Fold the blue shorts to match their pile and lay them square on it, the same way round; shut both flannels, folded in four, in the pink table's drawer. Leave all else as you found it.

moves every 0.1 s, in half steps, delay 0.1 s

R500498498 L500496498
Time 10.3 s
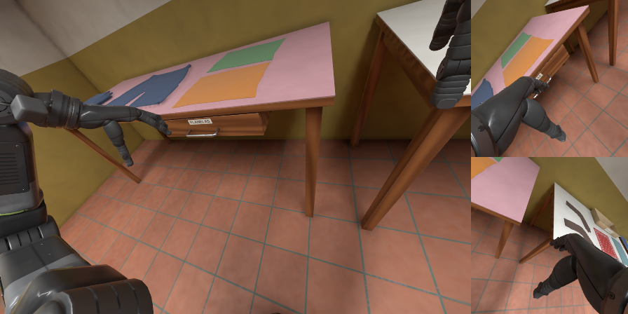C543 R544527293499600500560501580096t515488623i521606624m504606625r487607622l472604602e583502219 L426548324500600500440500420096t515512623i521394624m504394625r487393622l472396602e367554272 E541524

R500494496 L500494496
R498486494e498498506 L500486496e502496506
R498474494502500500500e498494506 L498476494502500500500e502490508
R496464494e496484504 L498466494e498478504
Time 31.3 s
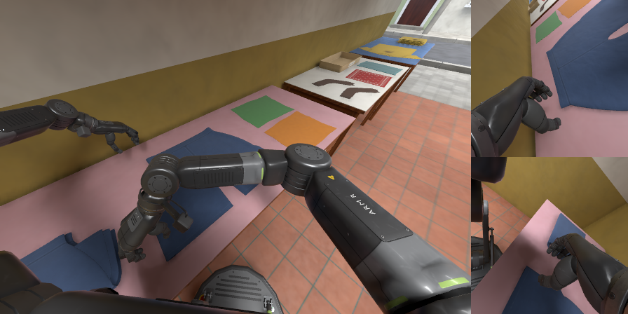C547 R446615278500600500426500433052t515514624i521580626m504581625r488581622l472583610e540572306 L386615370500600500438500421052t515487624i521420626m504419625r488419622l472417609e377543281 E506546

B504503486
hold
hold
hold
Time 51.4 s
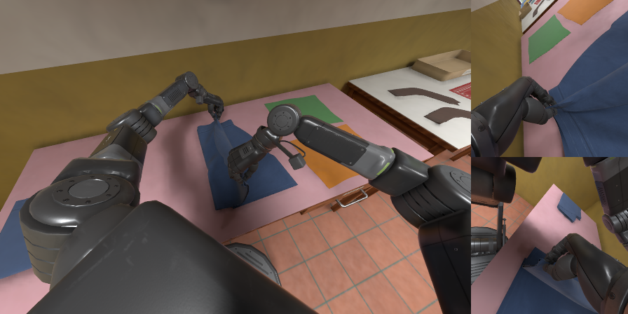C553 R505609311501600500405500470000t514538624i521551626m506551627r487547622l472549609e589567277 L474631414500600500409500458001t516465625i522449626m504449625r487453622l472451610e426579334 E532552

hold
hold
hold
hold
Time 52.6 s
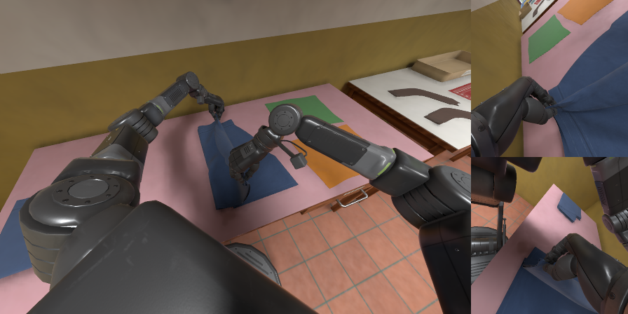C553 R506610312500600500405500470000t514538624i521551626m506551627r487547622l472549609e589568276 L474631414500600500409500458001t516465625i522449626m504449625r487453622l472451610e426580334 E532552

R528510505 L506498498
R534514506 L506500498
R538516508 L506500500
R540516508 L506500500
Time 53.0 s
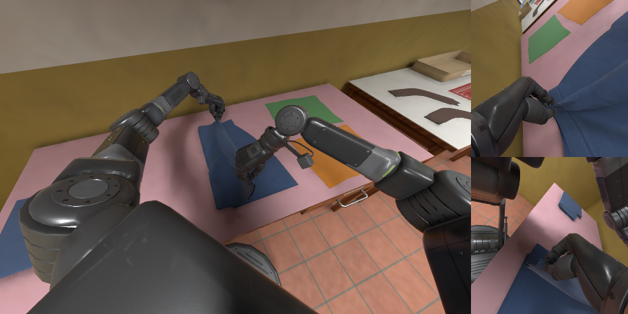C553 R512613314500600500405500470000t514538624i521551626m506551627r487547622l472549609e592570274 L475632414500600500409500458001t516465625i522449626m504449625r487453622l472451610e426580334 E532552

R538516508 L506500500
R538518508 L506502498
R538520508 L506502498
R536520508 L506504498
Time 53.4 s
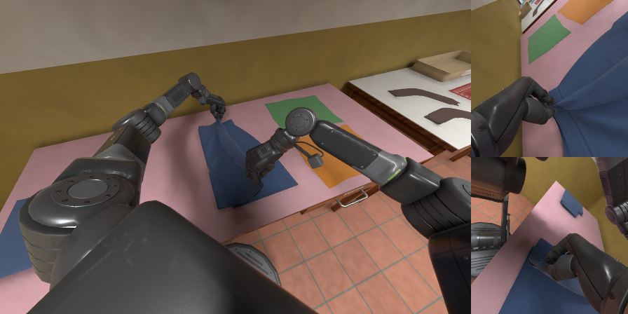C553 R520617317500600500405500470000t514538624i521551626m506551627r487547622l472549609e595572272 L476632415500600500409500458001t516465625i522449626m504449625r487453622l472451610e428580335 E532552

R536520508 L506504500
R536522508 L506502500
R536522506502500500500 L506502500
R536522506 L506504498
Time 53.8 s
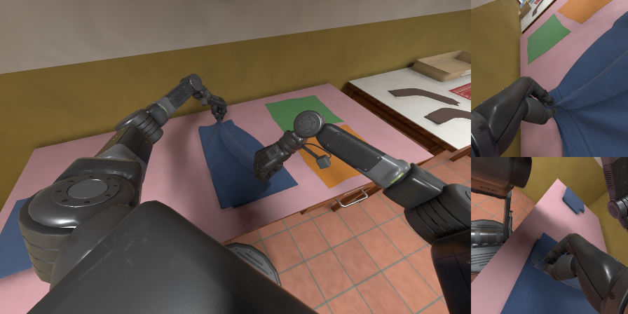C553 R526621319500600500405500470000t514538624i521551626m506551627r487547622l472549609e596574270 L477634415500600500409500458001t516465625i522449626m504449625r487453622l472451610e429581335 E532552

R534522506e506504494 L506504498
R534524506e504504496 L506506498
R532526506e502506496 L506506500
R532528506 L506508500
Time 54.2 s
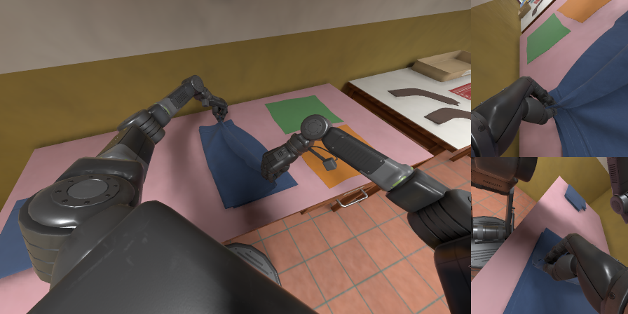C553 R533626321500600500405500470000t514538624i521551626m506551627r487547622l472549609e598576268 L479635415500600500409500458001t516465625i522449626m504449625r487453622l472451610e431581335 E532552

R532528506 L506508500
R532528506 L506508498
R530528507 L506508498
R530530507 L506510498
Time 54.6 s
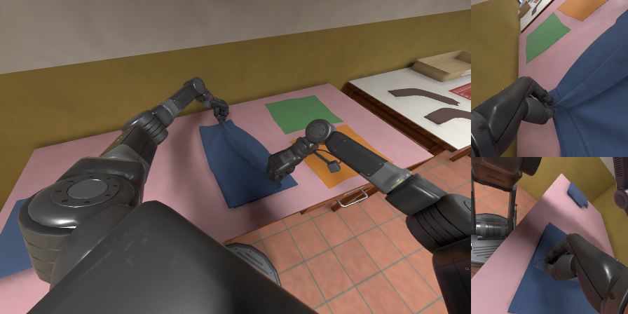C553 R539633324500600500405500470000t514538624i521551626m506551627r487547622l472549609e598578267 L480638416500600500409500458001t516465625i522449626m504449625r487453622l472451610e432582336 E532552

R528530505 L506510500
R526528505 L504510500
R522524503 L504508500
R518520503 L502506498
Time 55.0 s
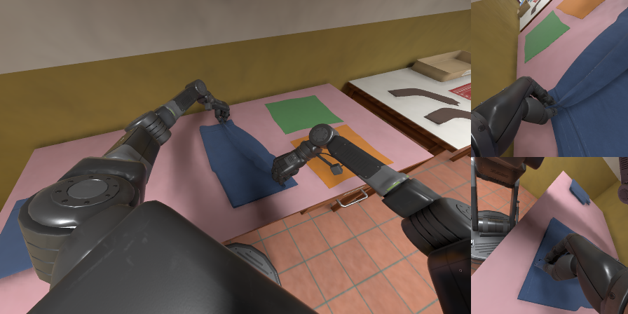C553 R544639326500600500405500470000t514538624i521551626m506551627r487547622l472549609e597581267 L481641416500600500409500458001t516465625i522449626m504449625r487453622l472451610e435583336 E532552

R512514499 L502502498
hold
R504500498
hold
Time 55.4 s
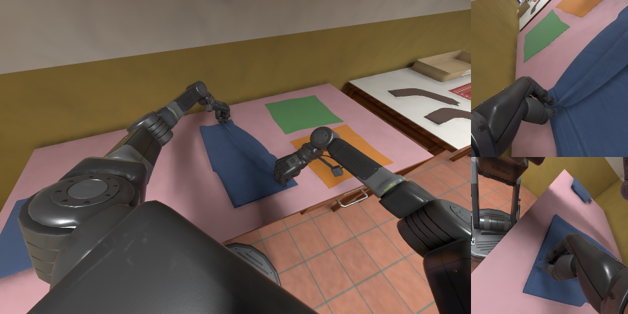C553 R546642326500600501405500470000t514538624i521551626m506551627r487547622l472549609e596582267 L481642416500600500409500458001t516465625i522449626m504449625r487453622l472451610e435583336 E532552

hold
hold
R500500498t505532484i499483492m499489493r500503501l499503500 L500500496t504464483i497519491m501507496r500497500l499497500
R500504498t502510495i500501498m498505497r499512501l496513502 L502504496t501486494i499497500m500493500r499486502l497487502
R500506498t501483501i501519501m499523500r498527501l499528501 L502506494t499512499i499479500m500482500r498469502l498475501
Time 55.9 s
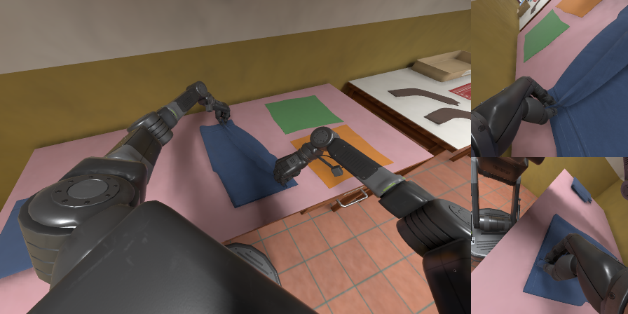C553 R546642327500600500405500470000t513539624i520553626m504553626r487552622l471553610e596582267 L481642416500600500409500458002t516464625i522447626m505446625r487448623l471446610e435583336 E532552

R500506500t501473501i501530500m500523499r499529500l501529499 L502506494t499524500i499475500m499478500r499469500l500475500
R502504500t501470501i500525499r501519499l503519498 L504502496t499528500i499479498m500483499r501482498
R506500500t500486500i500512499m500511499r502509499l502508498 L506498498t500515500i500488499m500487500r502494498l502491499
R508498500t500497500r501503499 L508496498t500504500m500493500l502494499
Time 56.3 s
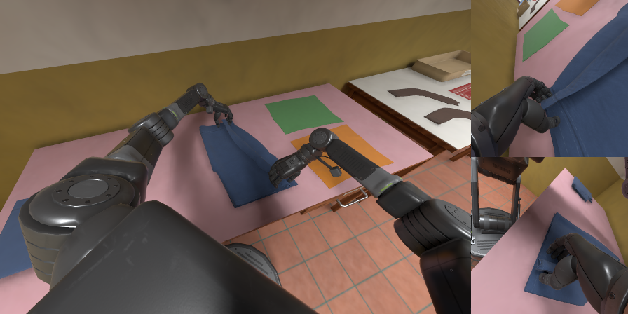C553 R547644327500600501405500470052t515512624i521581625m504577626r487579622l472582609e595582267 L482643416500600500409500458050t515488624i521421625m504423625r487420622l471421610e436584336 E532552

R508496500m500503500 L510496498
R508496500i500499500l500501500 L510496500t500499500m500499500
R508496500 L508496500t500499500
R508498500 L506498498
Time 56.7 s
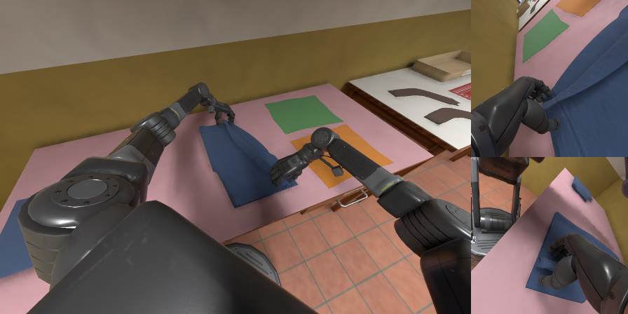C553 R548643328500600500405500470052t515513625i521580625m504580626r487581622l472583609e595582267 L483643417500600500409500458053t515487624i521419625m504419625r488420622l472417610e438584336 E532552

R506498500 L506498498
R506498500 L508496500
R508498500 L508496500
R508498500 L508496498
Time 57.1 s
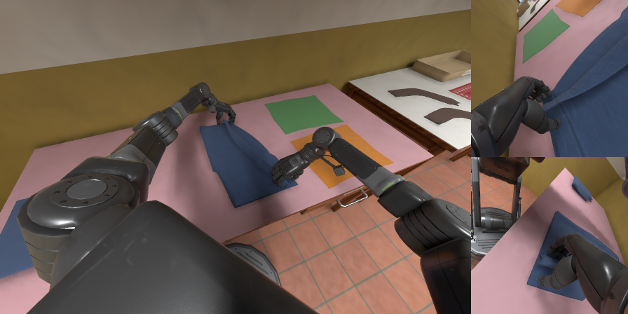C553 R549643328500600501405500470052t515513625i521580625m504580626r487581622l472583609e595582267 L484643417500600500409500458053t515487624i521419625m504419625r488420622l472417610e439583337 E532552

R508498500 L508496498
R506498500 L508496500
R506498500 L508496500
R508498500 L508496500
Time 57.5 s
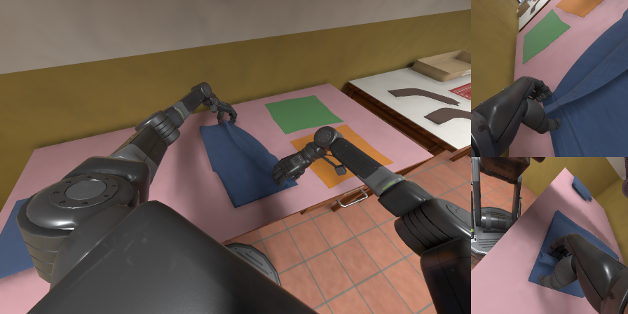C553 R551643329500600501405500470052t515513625i521580625m504580626r487581622l472583609e595582267 L486643418500600500409500458053t515487624i521419625m504419625r488420622l472417610e441583337 E532552

R508498500 L506498500
R508498500 L506498498
R506496500 L508496498
hold
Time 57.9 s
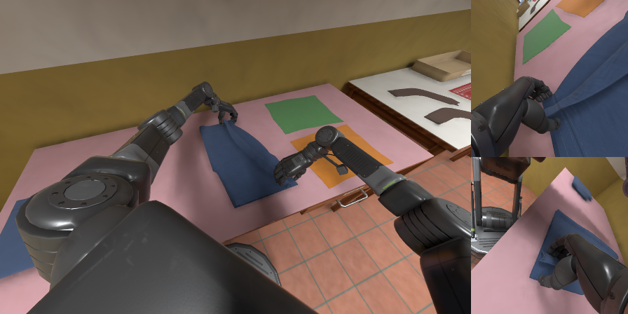C553 R552643329500600501405500470052t515513625i521580625m504580626r487581622l472583609e595582268 L487643418500600500409500458053t515487624i521419625m504419625r488420622l472417610e443583338 E532552

R502498498
hold
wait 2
R504498498 L502496498502500498500
R506498498 L506496498
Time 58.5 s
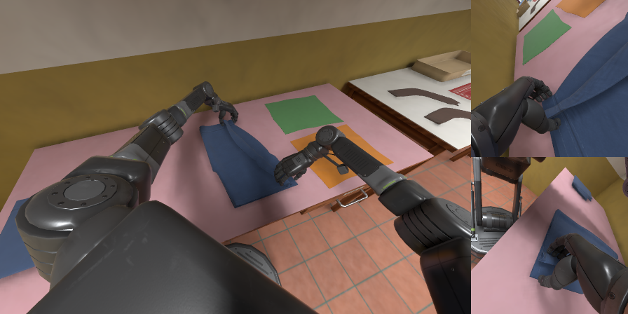C553 R553643329500600501405500470052t515513625i521580625m504580626r487581622l472583609e595582268 L488643418500600500409500458053t515487624i521419625m504419625r488420622l472417610e443583338 E532552

R510498500 L508496500502500496500
R512498501 L512496499502500496500
R514498503 L514496501502500494500
R516498503498500500500 L516496501502500494500
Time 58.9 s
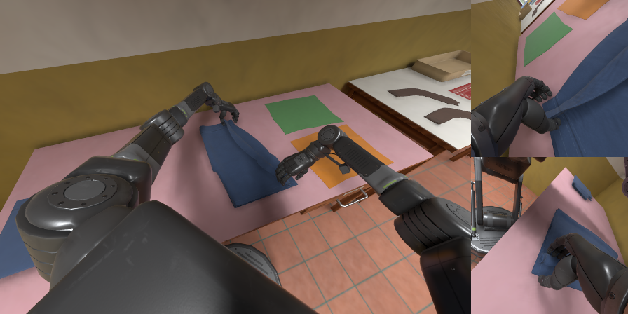C553 R555644330500600501405500470052t515513625i521580625m504580626r487581622l472583609e595581268 L490643419503600501409503458053t515487624i521419625m504419625r488420622l472417610e444583338 E532552

R518498503 L518496501502500494500
R518498501 L518496501504500494500
R518498501 L516494501504500494500
R518498501 L516496501504500494500t500499500
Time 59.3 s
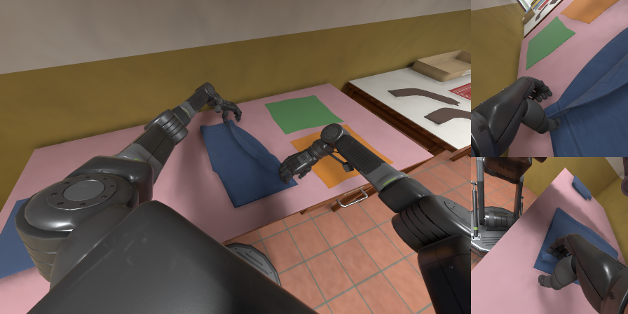C553 R558644331500600500405500470052t515513625i521580625m504580626r487581621l472583609e594581269 L493643420507600503409508459053t515487624i521419625m504419625r488420622l472417610e447583338 E532552

R516498503 L518494501502500494500
R516498503 L518496501502500494500
R516498503m501500499 L514496501502500494500
R514498501 L512496501504500496500
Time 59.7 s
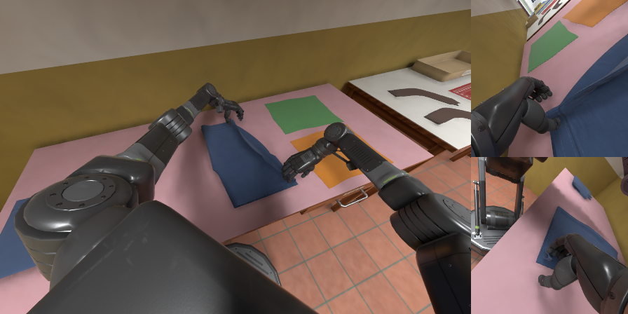C553 R562644333500600500405500470052t515513625i521580625m504580625r487581621l472583609e593580270 L497643422512599505410513459053t515487624i521419625m504419625r488420622l472417610e450583339 E532552

R510498500 L510494500504500496500
R508498500 L506496498
hold
Rm500500501 Lt500498500
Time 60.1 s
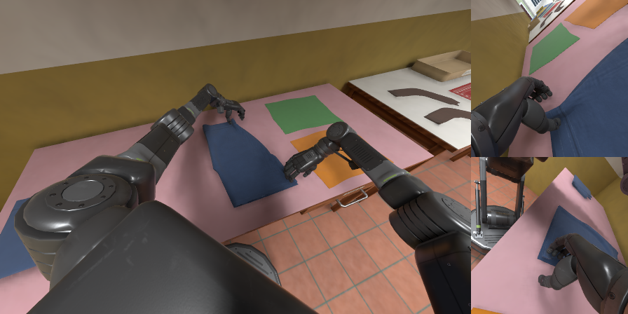C553 R563644333500600500405500470052t515513625i521580625m505581625r487581621l472583609e592580270 L498643422513599506410514459053t515487624i521419625m504419625r488420622l472417610e451583339 E532552

L502496496
Rm499500501
hold
Rm499499500
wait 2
L502496494
hold
Rm501499499
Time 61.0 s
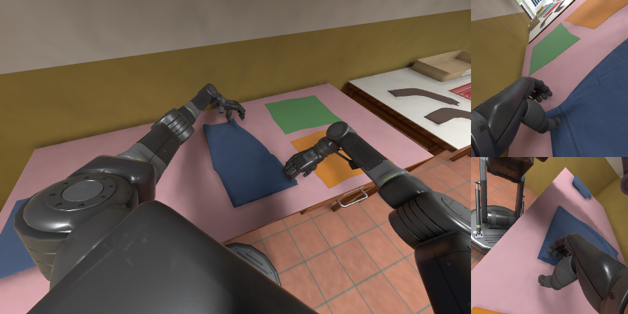C553 R563644333500600500405500470052t515513625i521580625m503580626r487581621l472583609e592580270 L498643422513599506410514459052t515486624i521419625m504419625r488420622l472417610e451583339 E532552

hold
hold
R504492498 L502490498
R510484500e502486506 L502482498
R514474501e504480506 L504470498
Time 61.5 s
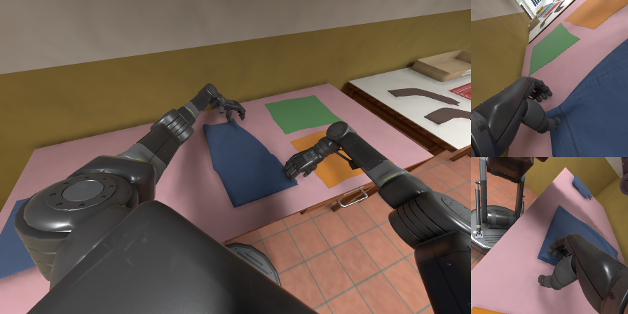C553 R563643333500600500405500470052t515513625i521580625m504580625r487581621l472583609e593579270 L498642422513599506410514459052t515486624i521419625m504419625r488420622l472417610e451583339 E532552

R518468503500504502500m500501501 L502462498498498502500t500501500
R520460501500512502500 L502452496498494502500t500501500
R524454501502520500500 L502448492498488502500
R524452499502524500500 L501450488498486502500
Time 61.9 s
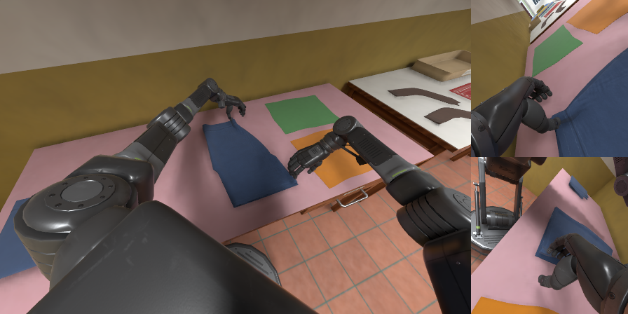C553 R568635335500600500403500477053t515513625i521580625m504581626r487581621l472583609e597575269 L499633422511599505412513455052t515486624i521419625m504419625r488420622l472417610e445582338 E532552

R522450499500526500500 L503450484498484502500e458488500
R522450499500526500500 L503450480498484504500
R522448497500526500500 L501450478498484504500
R522450493500526500500 L501452474498486502500
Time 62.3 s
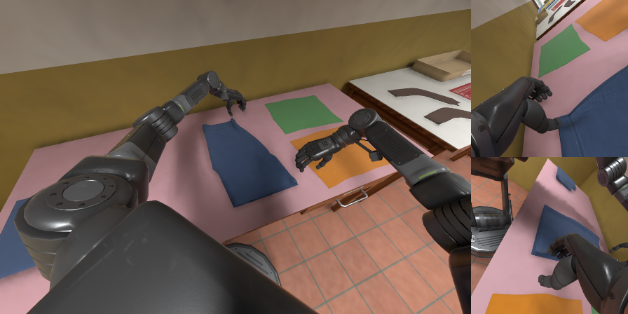C553 R571627335500600500400500493053t515513625i521580625m504581626r487581621l472583609e604572264 L499625420509599505416510447052t515486624i521419625m504419625r488420622l472417610e436579338 E532552

R522450493500526500500e531476475 L503454470498486502500
R518454493500522500500e527474475 L502460468498486502500
R516460491500520500500 L501464472498488502500
R512470491500514500500 L499474478498490502500
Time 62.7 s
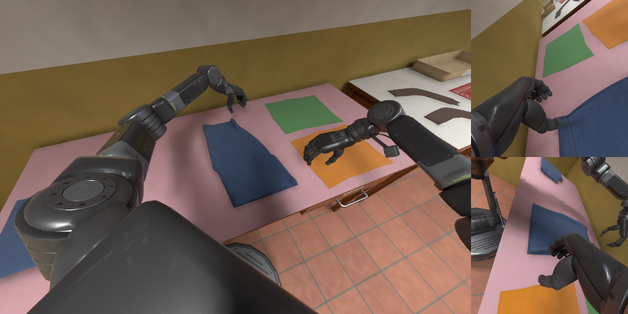C553 R575617335500600500400500510053t515513625i521580625m504581626r487581621l472583609e610567260 L499617415507600505422508438052t515486624i521419625m504419625r488420622l472417610e429577337 E532552

R508478494500510500500 L499480482
R504486496500506500500 L499488488500496502500
hold
L500496498500500500500
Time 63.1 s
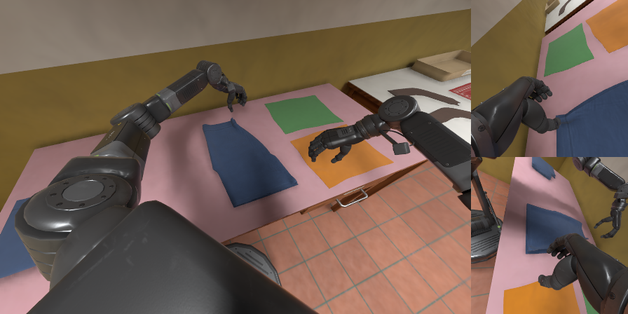C553 R577614334500600500401500516053t515513625i521580625m504581626r487581621l472583609e612566258 L499614412505600505424507435052t515486624i521419625m504419625r488420622l472417610e427576336 E532552

hold
hold
hold
B500499502
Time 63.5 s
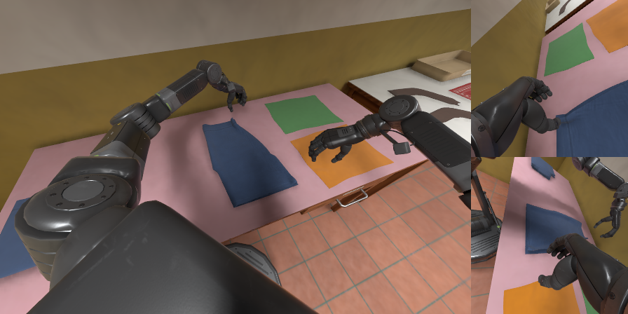C553 R577613334500600500401500516053t515513625i521580625m504581626r487581621l472583609e612566258 L499613412506600504424507435052t515486624i521419625m504419625r488420622l472417610e427576336 E532552

B499496509
B498491520
L502496494 B497485531
B496481540
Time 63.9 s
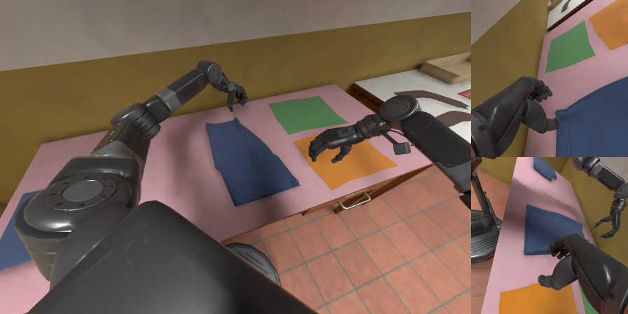C553 R577614334500600500401500516053t515513625i521580625m504581626r487581621l472583609e613566257 L500614412506600504424507435052t515486624i521419625m504419625r488420622l472417610e428576336 E532551

B496477549
B495473557
B495470563
B495468569
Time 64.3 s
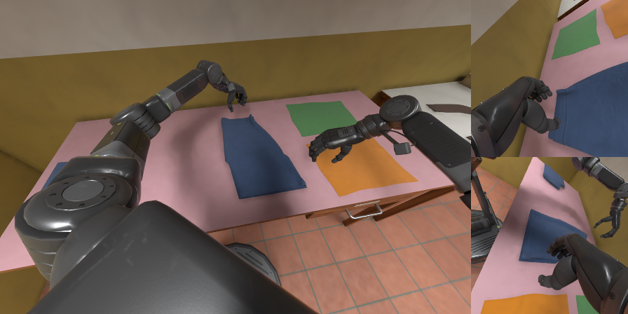C553 R577614334500600500401500516053t515513625i521580625m504581626r487581621l472583609e612566258 L500614412506600504424507435052t515486624i521419625m504419625r488420622l472417610e428576336 E532552

B495466574
B494464576
B494463578
B494463579
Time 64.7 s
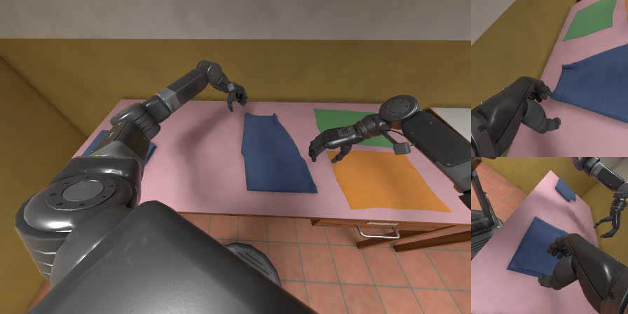C553 R577613334500600500401500516053t515513625i521580625m504581626r487581621l472583609e611566256 L499613412506600504424507435052t515486624i521419625m504419625r488420622l472417610e429576340 E532552

B494465577
B494465576
B495466572
B495469565
